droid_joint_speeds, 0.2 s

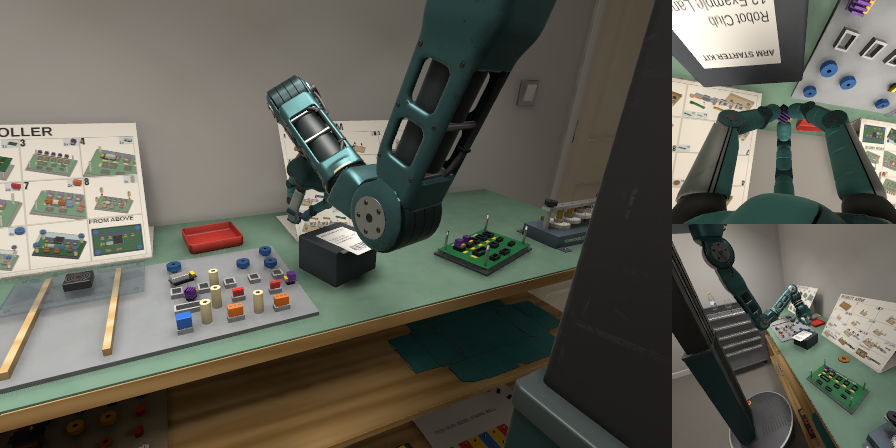R joints -12 13 111 -37 -114 -72, 504 28 108, 43 10 -90, 24 95 22, 12, tips 0 -13 152, 12 7 152, -13 8 152. Torso joints 756. Base. Camera -167 290 365, 83 -43 -36, -45 -89 3

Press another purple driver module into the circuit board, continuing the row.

[0.56, -0.15, 0.21, 0.57, -0.01, 1.49, 1.00, 0.000, 0.000, 0.000, 0.000, 0.000, 0.000, 0.000, 0.000, 0.000, 0.000, 0.000, 0.000, 0.00]
